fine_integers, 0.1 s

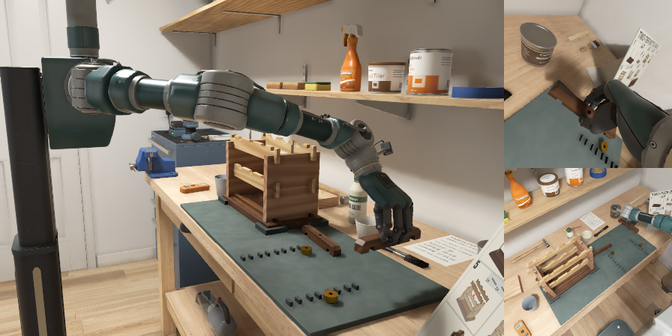R 605 -531 125, 1 0 -100, 21 -98 0, 17, tips 16 29 124, 22 62 126, 4 61 125, -13 59 122, -27 57 109. Base. Camera -15 -1171 448, 41 89 -21, 91 -42 1
60472,-53106,12537,31232,3323,110,1739,1571,2880,12413,2154,6155,12582,365,6082,12525,-1280,5909,12158,-2723,5729,10949,0,0,0

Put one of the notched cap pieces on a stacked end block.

60367,-49875,17071,30965,5376,103,291,1620,4138,12086,2102,5382,12372,379,5884,12456,-1233,5686,12121,-2706,5786,10947,-9,3,0
